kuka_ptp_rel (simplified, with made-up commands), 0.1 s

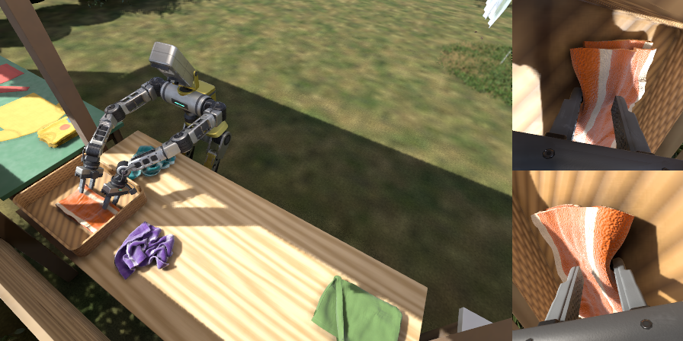R joints 81 14 -81 49 57 -55 -48, 724 -114 855, 65 6 -76, -76 3 -64, 35. L joints 92 4 -109 40 83 -44 -48, 727 57 854, 64 -11 -76, 76 -3 65, 34. Torso joints 307. Base. Camera 991 960 1936, -59 -29 -75, -50 86 6

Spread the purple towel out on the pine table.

R: PTP_REL {A1 0.81, A2 0.20, A3 0.51, A4 0.58, A5 1.33, A6 -2.46, A7 -0.58}
L: PTP_REL {A1 0.88, A2 0.38, A3 0.77, A4 0.69, A5 1.16, A6 -2.31, A7 -0.74}
L: GRIP(37.1)
